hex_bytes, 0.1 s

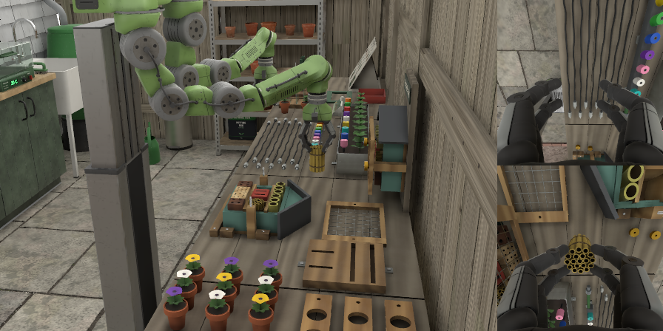R 206 588 1722, 1 100 0, -98 1 19, 32, tips 19 -24 146, 18 24 146, -18 23 146, -18 -24 146. L 56 564 2251, 0 100 -1, 98 0 -20, 56, tips 18 36 146, 18 -36 146, -18 -36 146, -18 36 146. Base. Camera 771, -1 35 94, 100 3 0

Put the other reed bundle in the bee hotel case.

8A28E37DA8008057F2DD68008008008008008008008008008008008008008008008008008008C8800800800800800800800800800800800800800800800
